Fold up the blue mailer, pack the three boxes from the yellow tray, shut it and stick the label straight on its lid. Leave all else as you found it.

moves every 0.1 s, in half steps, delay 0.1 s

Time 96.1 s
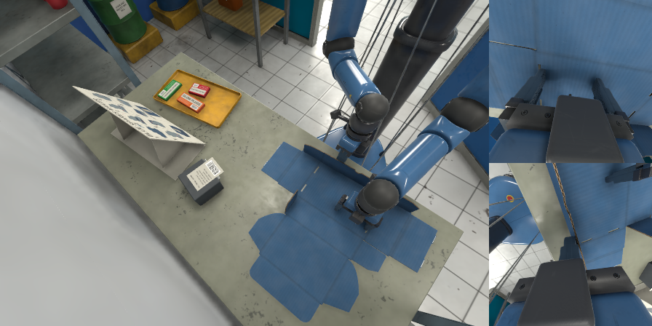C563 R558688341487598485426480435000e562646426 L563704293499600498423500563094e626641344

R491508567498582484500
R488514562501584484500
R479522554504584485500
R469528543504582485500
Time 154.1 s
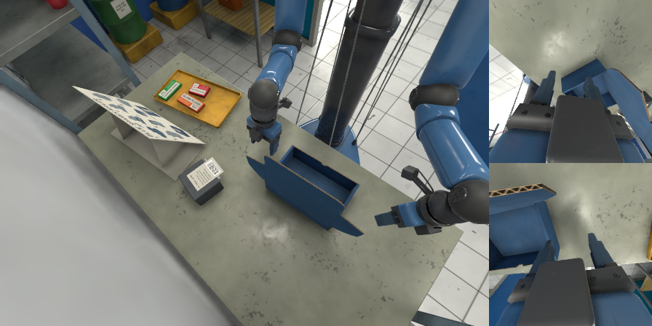C563 R493671348495600494423500564067e518635425 L574666284481598509403482483056e605632353

R502500499
R502500499 L502500499
hold
hold
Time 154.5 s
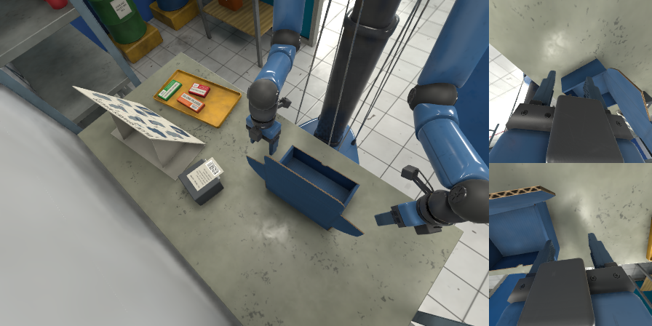C563 R493671348495600494423500564067e517635425 L574666284481598508403482483056e604632353

hold
hold
hold
hold
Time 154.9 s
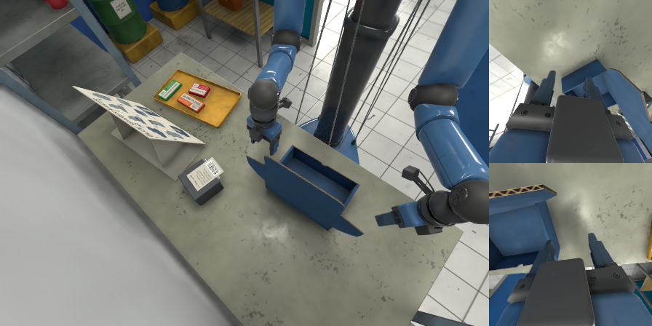C563 R494671348495600494423500564067e517635425 L574666284481598508403482483056e604632353

hold
R491500511
R478500525
R459502546
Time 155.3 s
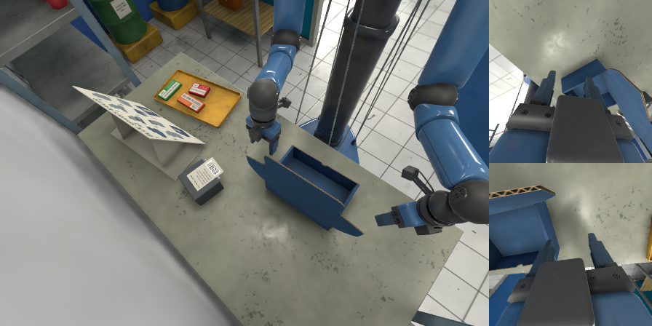C563 R493671349495600494423500564067e517636425 L574666284481598508403482483056e604632353

R442504563502498499500
R431506575
R428506578502498499500
R428506578
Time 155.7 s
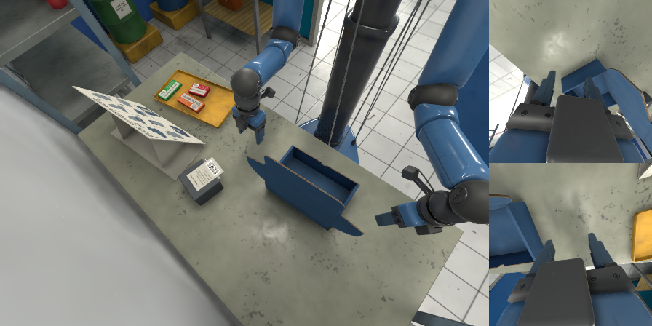C563 R481672361496600494423500563067e517637433 L574666284481598508403482483056e604632353

R428504578
R426504579503498500500
R426506579
R426506579503498500500
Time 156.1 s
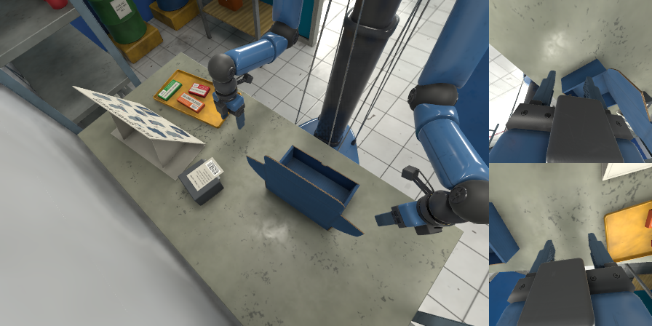C563 R465673379497600495422500562067e517638439 L574666284481598508403482483056e604632353

R426504579
R426504579503500500500
R426506579503498500500
R426504579503498500500
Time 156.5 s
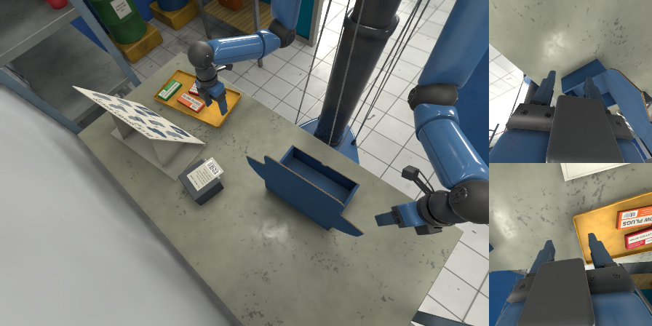C563 R449674396497600496421500562067e514638441 L574666284481598508403482483056e604632353

R426504579
R424504580503498500500
R424506580
R426504579502498499500
